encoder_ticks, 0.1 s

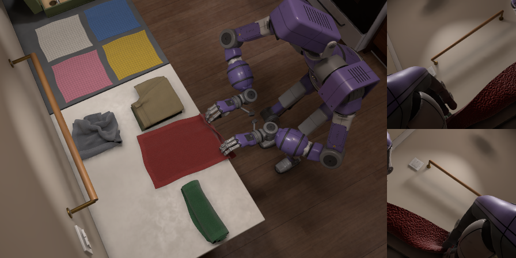R joints 74 38 -100 109 -57 -85 111, 521 -77 811, 85 3 -53, 53 0 85, 0, tips 12 38 125, 20 53 126, 3 52 126, -13 47 122. L joints 42 32 -58 108 -72 -57 99, 529 81 809, 85 -3 -53, -53 0 -85, 37, tips 15 -21 124, 21 -73 126, 4 -73 125, -13 -73 122. Torso joints 375. Base. Camera 961 620 2415, -20 -39 -90, -89 46 0
2893,2476,912,3292,1399,1086,3310,0,12,38,125,20,53,126,3,52,126,-13,47,122,2527,2415,1385,3275,1231,1396,3171,37,15,-21,124,21,-73,126,4,-73,125,-13,-73,122,375,0,0,2048

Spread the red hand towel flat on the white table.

2893,2476,913,3292,1400,1087,3310,0,19,71,110,19,33,118,4,42,121,-13,47,122,2533,2425,1375,3289,1241,1384,3165,29,15,-25,124,21,-66,126,4,-68,125,-13,-68,122,375,0,0,2048
